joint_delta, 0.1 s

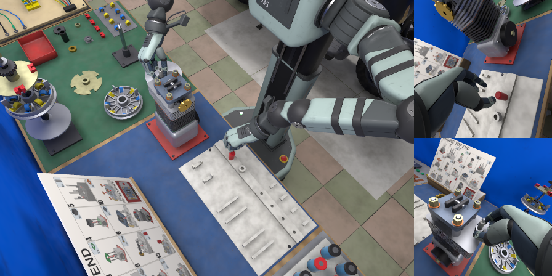R joints 130 36 38 125 15 17 -10, 474 -64 222, -6 50 -87, 99 12 0, 2, tips 12 29 104, 14 51 105, 5 36 60, -9 34 53. L joints 111 61 37 135 21 34 -71, 387 190 91, 0 0 -100, -87 49 0, 16, tips 13 -20 104, 13 -59 106, 5 -37 63, -8 -34 55. Torso joints 825. Base. Camera 723 452 880, -31 -37 -88, -80 59 4

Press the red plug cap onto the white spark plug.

R512459510531561584641498t505527487i504473486m500500498r500500499 L499499500499500500501499t501500500i500500500m500500501r500500500 B500500500
